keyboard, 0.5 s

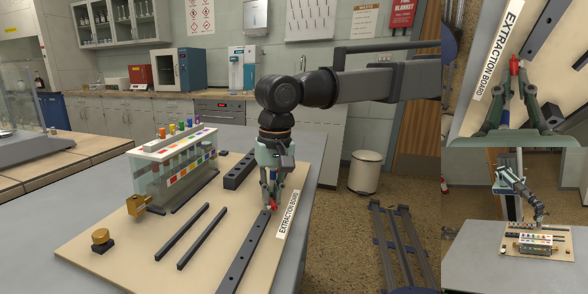R 105 282 468, -1 100 1, -100 -1 -6, 12. Base. Camera 1193, -1 32 95, 100 3 0

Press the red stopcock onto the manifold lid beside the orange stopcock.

> a95 r86 w11 i25 q15 j20 x12
